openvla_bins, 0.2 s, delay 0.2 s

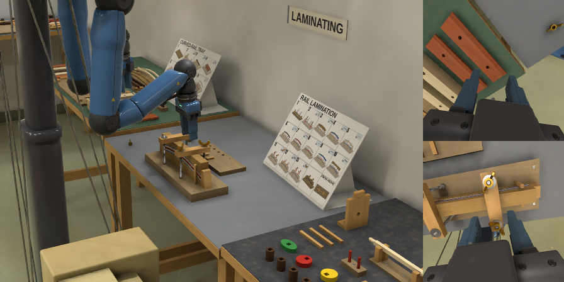R -74 -25 2128, 5 91 41, 48 33 -81, 44. L -362 -224 2618, 3 90 44, -40 42 -82, 44. Base. Camera 935, 1 -93 -36

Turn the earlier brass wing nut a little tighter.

122 130 126 126 101 118 120 128 128 128 128 128 128 120 128 128 128
